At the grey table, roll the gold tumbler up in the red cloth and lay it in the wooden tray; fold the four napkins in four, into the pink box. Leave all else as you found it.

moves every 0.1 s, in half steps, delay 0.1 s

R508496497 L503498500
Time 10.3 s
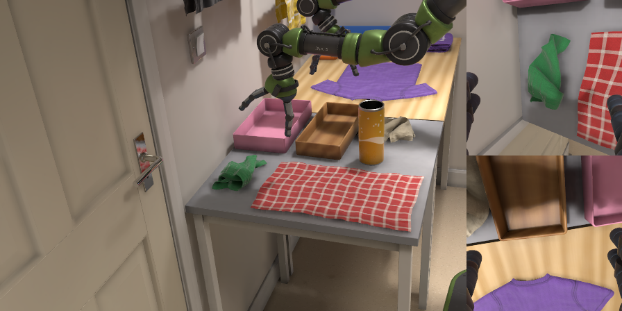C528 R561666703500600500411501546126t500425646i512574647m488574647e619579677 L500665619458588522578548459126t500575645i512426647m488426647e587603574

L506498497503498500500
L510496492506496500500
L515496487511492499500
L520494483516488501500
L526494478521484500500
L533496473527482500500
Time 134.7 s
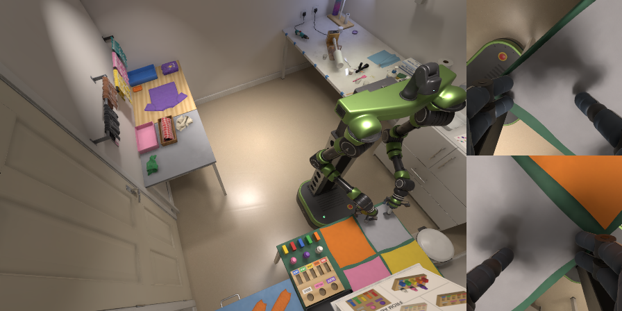C557 R680895355506600497411507545062t500460646i512539647m488539647e611831435 L720895368497600494455493411062t500540646i512461647m488461647e740832473

hold
R500504500 L500504500
R500510500 L500508500
R500514500
R500514500 L500504502
hold
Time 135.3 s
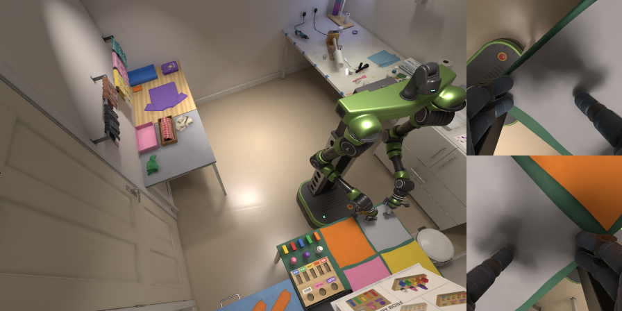C557 R680896355506600497411507545062t500460646i512540647m488539646e612831435 L720896368497600494455493411062t500540646i512461647m488461647e739832473

R500508500i500499500 L500504500
R500506500
R500504500 L498504500m500499500
Rm500501501 Li500501500
L500504500
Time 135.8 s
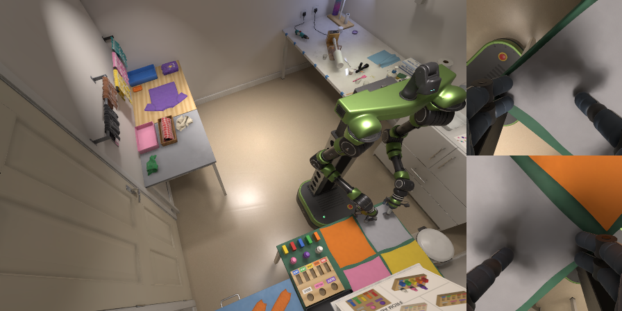C557 R680896355505600497411506545062t500460646i512539646m488538646e612831434 L720896369497600494455493411062t500540646i512460647m488461647e739832473

Ri500499501
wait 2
Rt500505499i500495500m500495500 Lt500495500i500505500m500505500
hold
Rt500505500 Lt500495500
Rt500505500i500495500m500495500 L498504498t500495500i500505500m500505500
Rt500505500 Lt500495500i500505500
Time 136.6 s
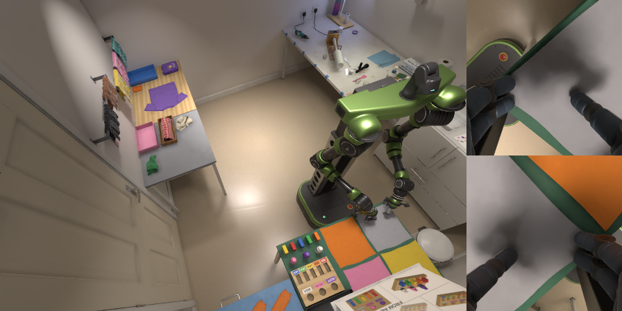C557 R680896356505600497411506545056t500464645i512538646m488537647e612831435 L720896369497600494455494411056t500536646i512463647m488462647e739832473

Rt500505500i500499500m500499500 Lt500495500i500505500m500501500
R502504500t500505500 Lt500494500i500505500
Rt500505500 Lt500494500i500505500m500501500
Rt500505500i500499500m500499500 Lt500494500i500505500m500501500
Rt500505500i500499500m500499500 L500504500t500494500i500505500m500500501
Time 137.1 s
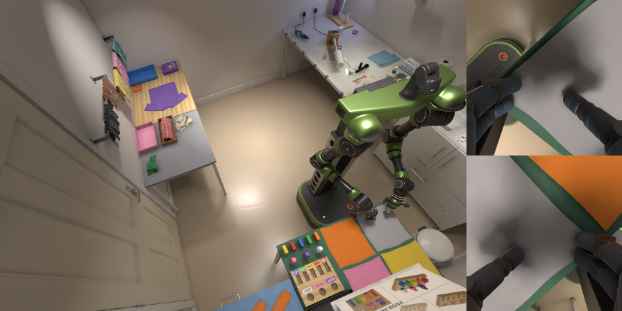C557 R680896356505600497411506545049t500472645i512539646m488538646e612831435 L720896369497600494455494411044t500527646i512470647m488461646e739832472

Rt500505500i500499500m500500501 Lt500494500i500505500
Rt500505500i500499500m500500501 Lt500494500i500505500
Rt500505500i500500501m500499500 Lt500494500i500505500
Rt500505500m500499500 Lt500494500i500505500
Rt500505500m500499500 Lt500494500i500505500
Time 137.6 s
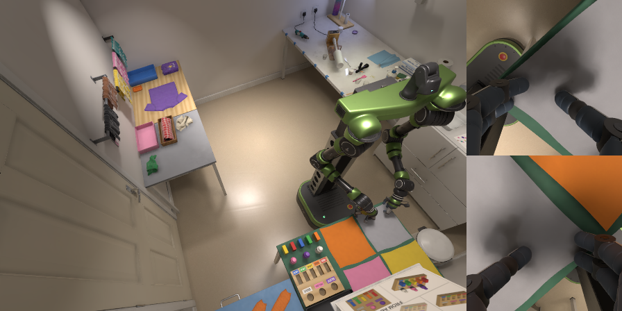C557 R680896356506600497411506545042t500479645i512538647m488538647e612831435 L720896369497600494455494411032t500519646i512477647m488461647e739832472

Rt500505500 Lt500494500i500505500
Rt500505500 Lt500494500i500505500
Rt500505500 Lt500494500i500505500
Rt500505500 Lt500494500i500505500
Rt500505500 Lt500494500i500505500
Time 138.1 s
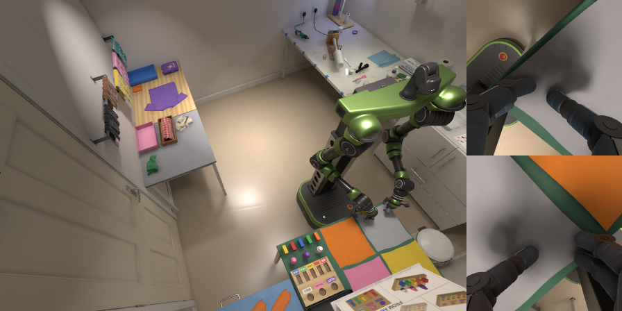C557 R680896356506600497411506545035t500486645i512538647m488538647e612831435 L720896369497600494455494411020t500510646i512484647m488461647e739832472

Rt500505500 Li500505500
Rt500505500 Li500505500
Rt500505500 Li500505500
Rt500505497i500494499m500494499 Li500505500
Rt500513493i500486498m500486498 Li500505500
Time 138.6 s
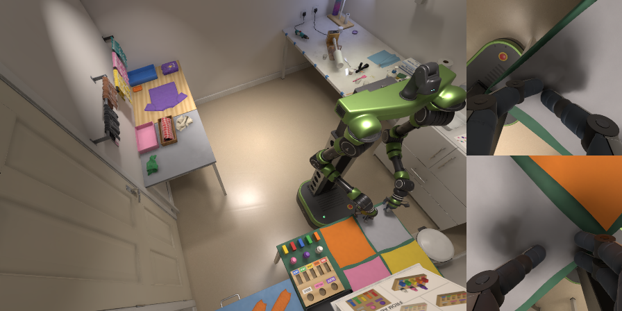C557 R680896356506600497411506545027t500494645i512538647m488538647e612831435 L720896369497600494455494411012t500505646i512491647m488461647e739832472

Rt500520487i500478496m500479496 Lt500497498i500502499m500503500
Rt500519488i500478496m500480496 Lt500489494i500507496m500510499
Rt500514492i500483496m500485496 Lt500481488i500514492m500518497
Rt500505498i500489497m500490497 Lt500478485i500518490m500523495
Rt500482512i500502504m500502504 Lt500487492i500513494m500513498
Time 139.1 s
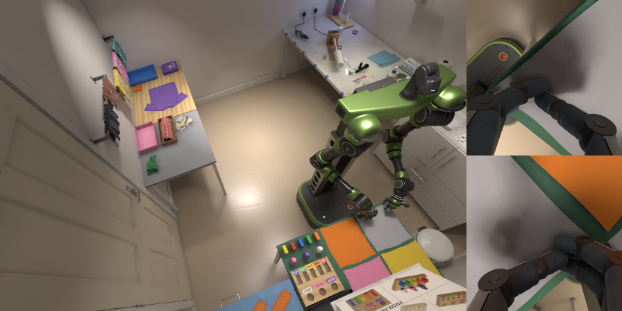C557 R680897356506600497411507545000t500513634i512517643m488518643e612831435 L720897369497600494455494411000t500497641i512495645m488472645e739832472

Rt500482511i500502504m500502504 Lt500497499i500509497m500500501
Ri500501503m500501503 Lt500512506i500499502m500496504
Ri500497501m500497501 Li500500502m500499503
Ri500496500m500496500 L500504500t500510504
Ri500495500m500495500 Li500499501m500503501
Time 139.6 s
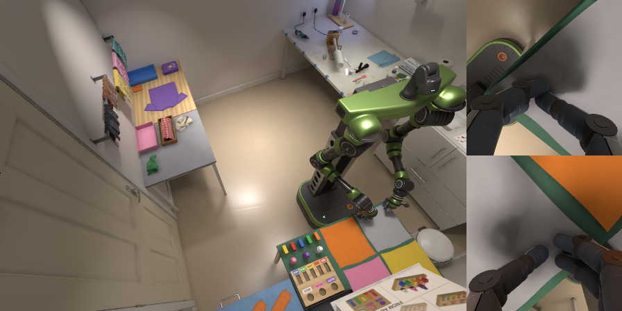C557 R680897356506600497411507545005t500495645i512517647m488517647e612831435 L720897369497600494455493411000t500500643i512496646m488478646e739832473

R500502500i500495500m500495500 Lt500506502m500504501
R500504500i500495500m500496500 Li500497501
Ri500495500m500495500 L498504500m500504501
Ri500495500m500495500 Lm500505500
R502506498i500495500m500495500 Lm500505500
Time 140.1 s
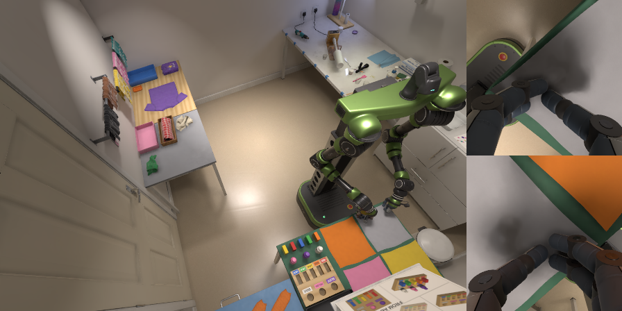C557 R680897356506600497411507545000t500495645i512513647m488511647e611831435 L720896369497600494455493411002t500506645i512494647m488479647e739832472

Ri500494500m500495500 Li500501500m500506500
R502506498m500496500
Ri500493499m500497500 Lt500499501m500506500
R502506498i500493499 Lt500502500i500501499m500506499
R502504498i500493499 Lt500502500m500507499
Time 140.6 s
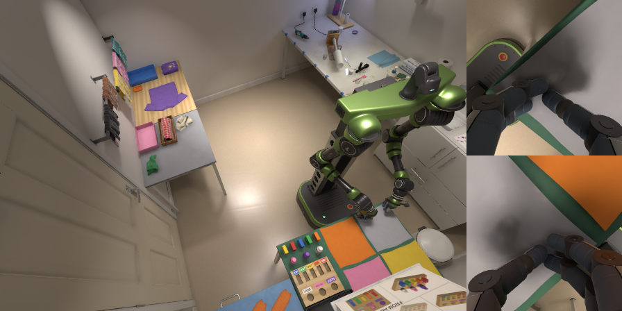C557 R680897356506600497411507545000t500495646i512510647m488506647e611831435 L720896369497600494455493411001t500506645i512495647m488481647e740832473

Rt500509496i500492497m500492497 L500504498
R502504498t500518490i500487493m500485493
Rt500520488i500486492m500483491 L500504498t500501501m500505500
Rt500513492i500491495m500487494
R500502500t500509495i500493497m500490496 Lm500504500
R500504500t500503498i500499499m500496498 Lm500505500
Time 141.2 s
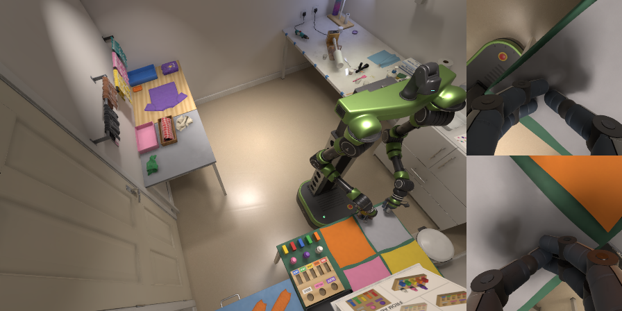C557 R680897356506600497411507545000t500499643i512504645m488503646e612831435 L720897369497600494455493411001t500509646i512496646m488487647e739832473

Rt500498501i500502501m500499500 L500506498m500505500
R500506500i500502501m500499500 Lm500505500
Rm500500501 L500504498m500506500
Rm500501500
Rt500505498i500498499m500497499 Lm500507499
Rt500514492i500491495m500489495 Lt500498499m500502499
Rt500522485i500484491m500482490 Lt500489495i500507497m500508496
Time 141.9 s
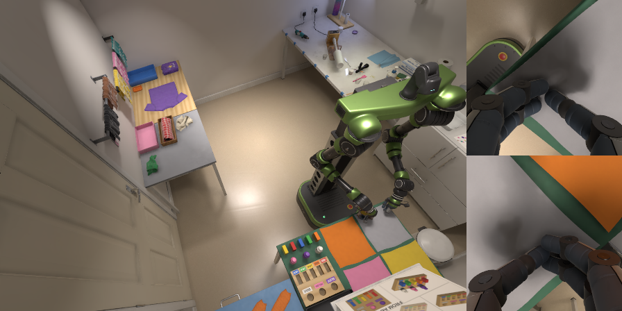C557 R680897356506600497411507545000t500497644i512505645m488503646e612831435 L720897369497600494455493411000t500509646i512496646m488491647e739832473

R500506500t500521486i500484491 Lt500480490i500515493m500515493
Rt500519488 Lt500476485i500519489m500519490
Ri500485493m500482491 L500502500t500485491i500514493m500512495
L500504500t500492496i500509496m500506498
Lt500499500i500503499m500501500
Lt500504502i500499501m500497502
Rt500513493i500490495m500487494 L500504500t500503501m500497501
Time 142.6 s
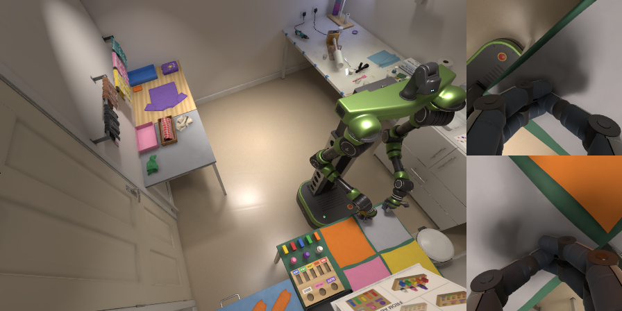C557 R680897356506600497411507545000t500501642i512503644m488502645e612831435 L720897369497600494455493411000t500503643i512499645m488497645e740832473

Rt500507497i500495498m500492497 Li500498501
R502506500t500501500i500501500m500498500
Rt500497501i500504501m500501501 Lt500501500
Rt500497501m500501501
Rt500498500i500503501m500501501
Rt500498500m500502501
Lm500499501
R500506500t500496501i500505502m500505502 Lt500507503i500492503m500493503
Rt500484503i500515503m500516503 Lt500529508i500467509m500472507
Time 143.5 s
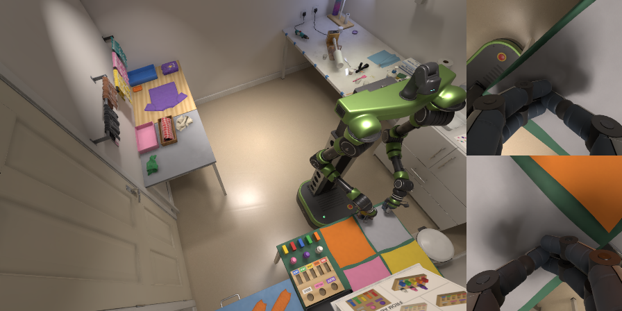C557 R680897356506600497411507545000t500496643i512505645m488503645e612831435 L720897369497600493455493411000t500506644i512498645m488496645e740832473

R500504500t500472503i500524503m500524503 L502502500t500558505i500445507m500447506
R498502502t500476501i500522502m500528502 L502504504t500557502i500429501m500437502
R498500502t500476499i500525501m500526501 L503508510t500545494i500428493m500444497
R498500504t500489499i500525501m500528501 L503514514t500524494i500435487m500448490
R498498504t500495499i500523500m500524500 L504514516i500434479m500469489
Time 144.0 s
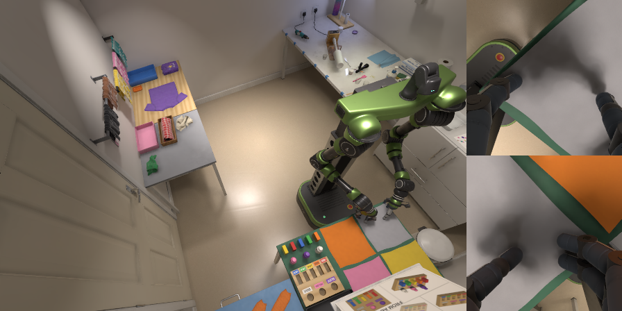C557 R680897355507600497411507545041t500466645i512524645m488524645e612831435 L719894367497600493455492411101t500569648i512463655m488438650e740832472

R498496504t500501500i500518500m500520500 L505512514i500443475m500491497
R498494504i500512500 L502494502t500500499i500491495m500503502
R498492502i500502501m500506500 L500490500t500499500i500514507m500508504
R498492500i500492501m500492501 L498490500i500522512
R500492500i500490501m500489501 L498490500m500503501
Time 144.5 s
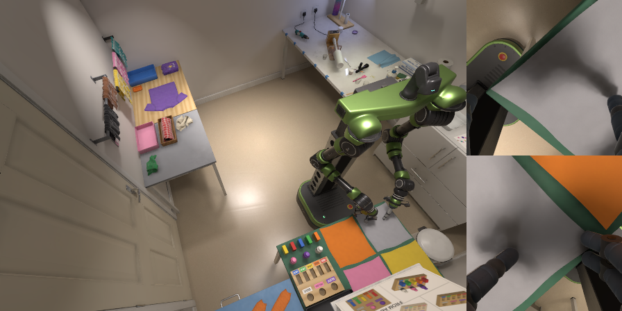C557 R680895356506600497411507545063t500465645i512544646m488546646e611831435 L720895369497600494455493411126t500575645i512417644m488424646e740832473

R500492500t500501501i500491501m500488501 L498492498i500506501
R502492500i500495500 L498494496
R500492500 L497496494
R500492500 L497498492502500500500
R498492500 L497498492
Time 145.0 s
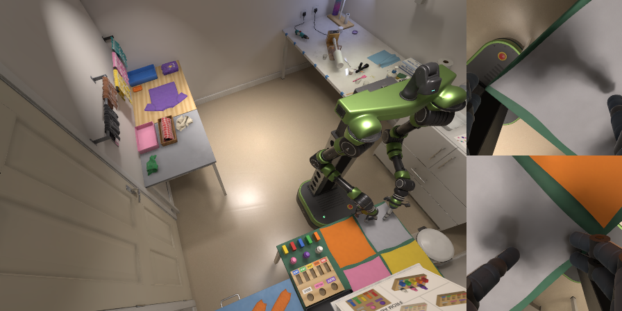C557 R680894355506600497411507545050t500466646i512534647m488533647e611831435 L720894368497600494455493411126t500575645i512426647m488426647e740832472

R498492502 L495498492
R498492502 L495498492
R498492502 L495498494
R498492500 L497498494502500498500
R498492500 L497498494
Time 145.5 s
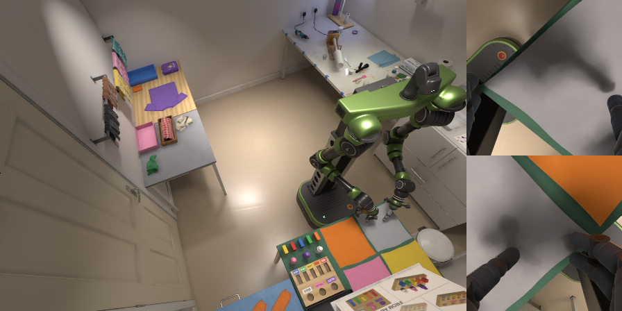C557 R680892356506600497411507545050t500466646i512534647m488533647e611831435 L719894366497600495455494411126t500575645i512426647m488426647e740833470

R498492500 L497498492
R496492500 L495500492
R496492500 L495500492
R496492500 L495500492502500500500
R496492500 L495498494
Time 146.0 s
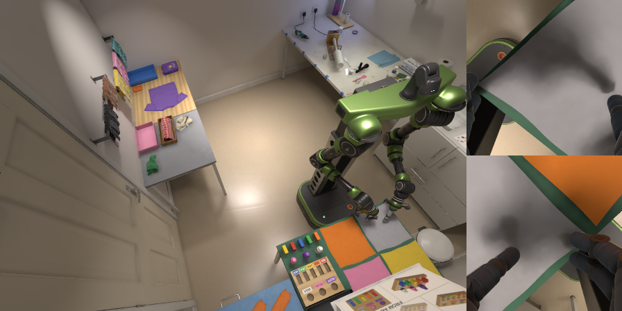C557 R679890355506600497411507545050t500466646i512534647m488533647e611831436 L718893364498600496455495411126t500575645i512426647m488426647e740834468

R496494500 L495498494
R494494501 L497498494
R494494499 L497500492
R494492499 L497500492502500500500
R494494499 L495498492
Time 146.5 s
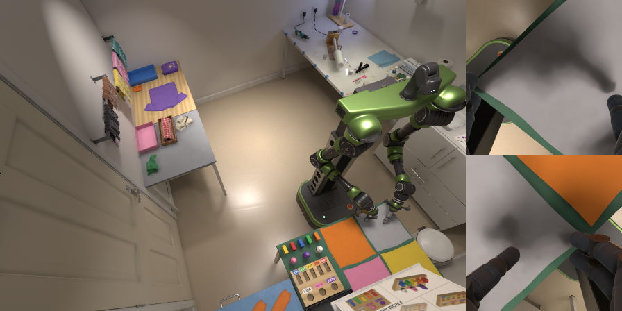C557 R678889355506600497411507545050t500466646i512534647m488533647e612831437 L717893363498600497455496411126t500575645i512426647m488426647e740834466

R494494501 L495498492
R494494501 L495498494
R494494501 L497500494
R494494501 L497500494502500498500
R494494501 L497500494
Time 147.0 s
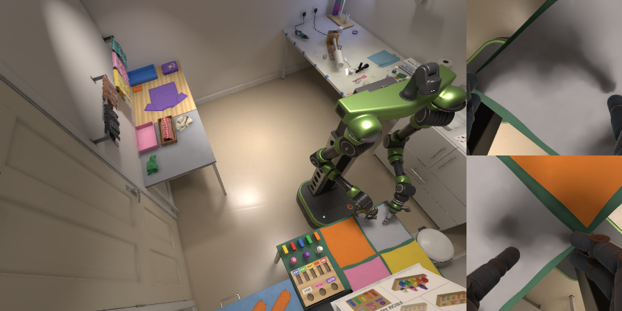C557 R677888355506600497411507545050t500466646i512534647m488533647e612830438 L717893361498600498455497411126t500575645i512426647m488426647e739835463

R494494501 L498502496
R494496501 L498506500
R492496501 L500508502
R492496501 L500508502
R492494501 L500508502
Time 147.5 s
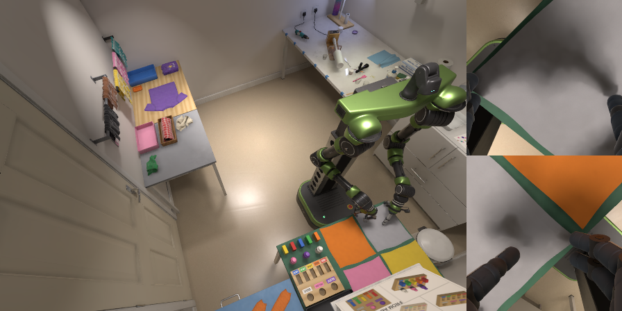C557 R675887355506600497411507545050t500466646i512534647m488533647e613830439 L716894360499600498455498411126t500575645i512426647m488426647e739835462

R494496501 L500508500
R494496501 L500506500
R496496500 L500504500
R496496500 L500504502
hold
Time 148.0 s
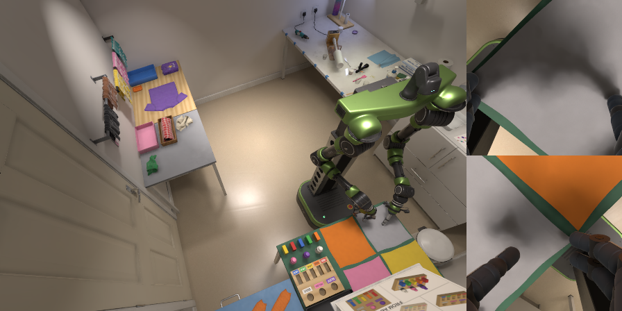C557 R674886355506600497411507545050t500466646i512534647m488533647e613830440 L716896360499600498455498411126t500575645i512426647m488426647e739835462

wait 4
R500500500
hold
hold
R500500500 L500502500
L500508500
L500512500
L500512500
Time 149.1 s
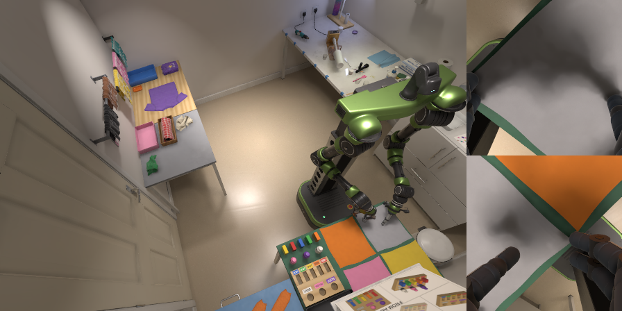C557 R674886354506600497411507545050t500466646i512534647m488533647e613830440 L716897360499600498455498411126t500575645i512426647m488426647e739835462

L500510502
L500506502
L500504504
L500504504498500502500
Lm500502501
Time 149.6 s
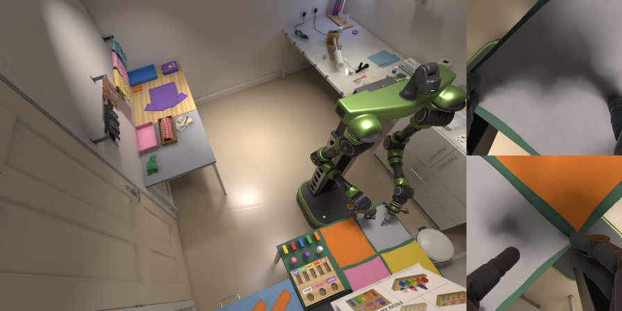C557 R674886354506600497411507545050t500466646i512534647m488533647e613830440 L716898360500600499455499411126t500576645i512425646m488425646e739835461

hold
Li500502501
Lm500502501
hold
Li500502501m500502501
Lm500503501
hold
L500506502500500500500
L500508502502500498500i500502501
L498508502504500498500
Lt500499500
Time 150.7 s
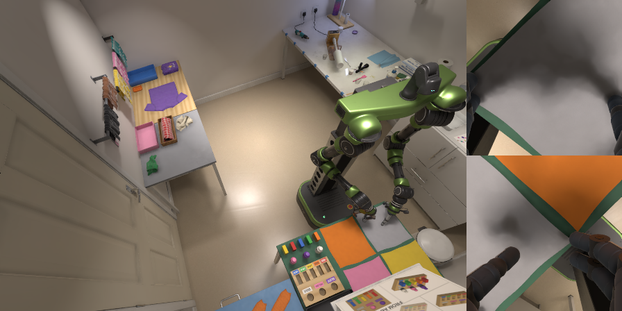C557 R674886354506600497411507545050t500466646i512534647m488533647e613830440 L716898360500600500455500411126t500576645i512426647m488426647e739836460

L500506502
hold
Lt500498501
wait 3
Lt500490501i500509500m500509500
Lt500487501i500512500m500512500
Lt500487501i500512500m500512500
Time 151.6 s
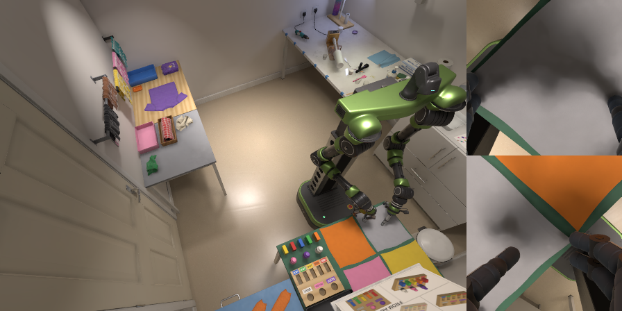C557 R674886354506600497411507545050t500466646i512534647m488533647e613830440 L716898360500600501455501411126t500574645i512428646m488429646e739836460

L500508502t500486501i500513501m500513501
Lt500486501i500514501m500514501
L500506502t500486501i500514501m500515501
Lt500491501i500504501m500504501
Lt500486502i500511502m500511502
Lt500474501i500520502m500520502
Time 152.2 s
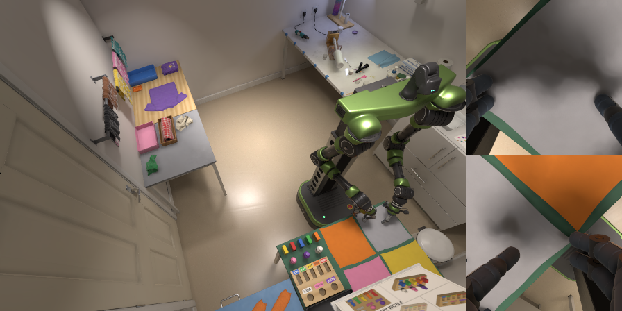C557 R674886355506600497411507545050t500466646i512534647m488533647e613830440 L716897360500600501455501411103t500561645i512440646m488441646e739836460

L500508504t500466499i500527501m500527501
Lt500469498i500525500m500525500
L500510504t500478496i500521498m500521498
L500508502t500496499i500510499m500510499
L498506498t500509502i500503500m500503500
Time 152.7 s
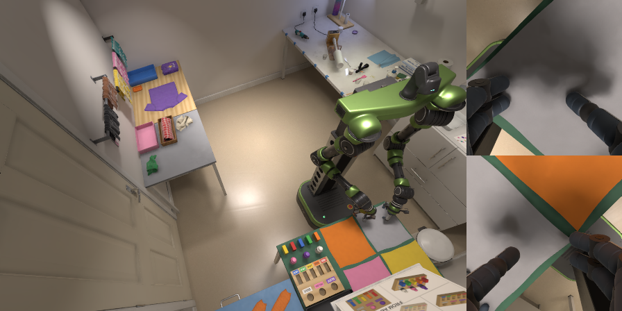C557 R674886355506600497411507545050t500466646i512534647m488533647e613830440 L717897361501600502455502411053t500528644i512458647m488458647e739836460

L498504496t500518502i500496500m500495500
L500500500500500500500t500527502i500487500m500486500
Lt500529500i500485499m500484499
Lt500527499i500491500m500491500
Lt500519498i500498500m500498500
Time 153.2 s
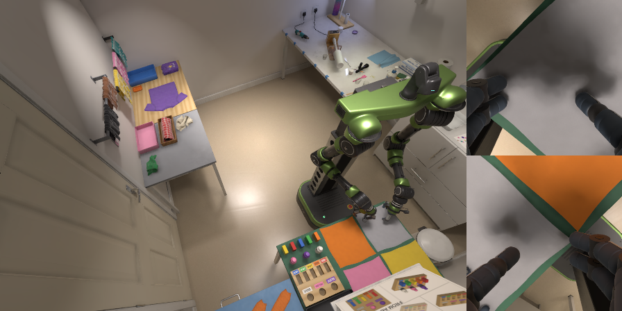C557 R674886354506600497411507545050t500466646i512534647m488533647e613830440 L717897361501600502455502411077t500546646i512451647m488451647e739836460

hold
Lt500501500
Lt500491501
R498500500500498500500 L500494500t500488502
R496500498500492500500 L500488500
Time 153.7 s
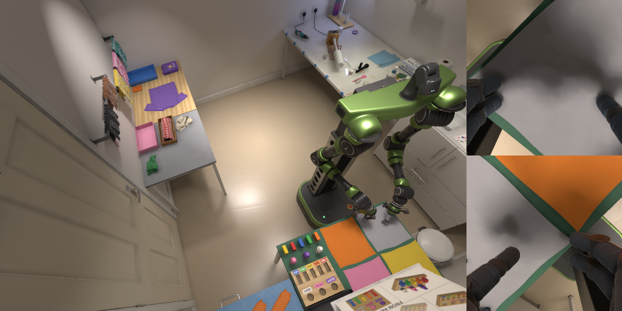C557 R674886354506600497411507545050t500466646i512534647m488533647e613830440 L717897361501600502455502411095t500561644i512449647m488449647e739836460

R490500497500486502500 L500478500t500494501
R485500495500480502500 L500468500
R481500494500474504500 L500458502t500499500
R477502490500468504500 L502448502
R473502489500462504500 L508442503
